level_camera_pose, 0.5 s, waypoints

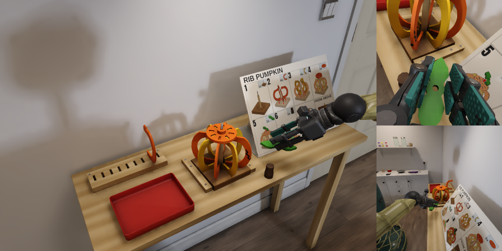R 283 615 780, -75 64 20, 26 0 97, 27. Camera 730, -2 58 82, 100 3 0
R571654445425564520526500597027

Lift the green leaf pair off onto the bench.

R575675445427564525534501594000
